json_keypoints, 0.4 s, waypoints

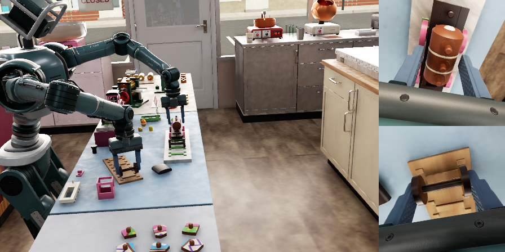R 384 -222 882, -1 0 -100, -93 -38 1, 67. L 564 166 927, 5 0 -100, 100 0 5, 50. Base. Camera 591 -1632 1508, 2 95 -32, 100 -3 -5
{"right": {"points": [385.5, -222.3, 1001.7, 424.6, -205.7, 881.3, 344.1, -238.7, 882.0]}, "left": {"points": [558.1, 166.2, 1046.4, 599.0, 166.0, 928.3, 529.1, 166.0, 924.8]}, "base": [0.0, 0.0, 0.000]}

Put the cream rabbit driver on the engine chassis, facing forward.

{"right": {"points": [437.5, -172.8, 1033.8, 477.1, -162.2, 913.5, 396.5, -184.6, 914.1]}, "left": {"points": [549.8, 204.8, 1087.4, 584.0, 191.6, 968.9, 524.9, 212.2, 966.1]}, "base": [-0.5, -0.1, 0.000]}
